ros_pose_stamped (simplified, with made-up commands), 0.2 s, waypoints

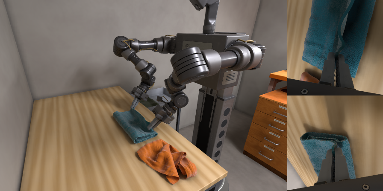R 444 -177 846, 63 14 -76, -77 -1 -64, 3. L 463 78 847, 62 -24 -75, -77 0 -64, 5. Base. Camera 828 667 1320, -44 -81 -39, -88 48 0
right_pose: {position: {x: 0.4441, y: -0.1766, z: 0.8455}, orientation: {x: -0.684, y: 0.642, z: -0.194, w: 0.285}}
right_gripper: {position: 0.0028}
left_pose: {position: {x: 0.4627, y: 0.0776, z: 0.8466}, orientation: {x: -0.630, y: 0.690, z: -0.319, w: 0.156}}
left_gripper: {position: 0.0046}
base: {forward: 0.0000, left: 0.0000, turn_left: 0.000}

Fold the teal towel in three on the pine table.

right_pose: {position: {x: 0.4429, y: -0.1776, z: 0.8438}, orientation: {x: -0.683, y: 0.643, z: -0.198, w: 0.284}}
right_gripper: {position: 0.0022}
left_pose: {position: {x: 0.4620, y: 0.0765, z: 0.8456}, orientation: {x: -0.630, y: 0.690, z: -0.319, w: 0.158}}
left_gripper: {position: 0.0036}
base: {forward: 0.0001, left: 0.0000, turn_left: -0.002}
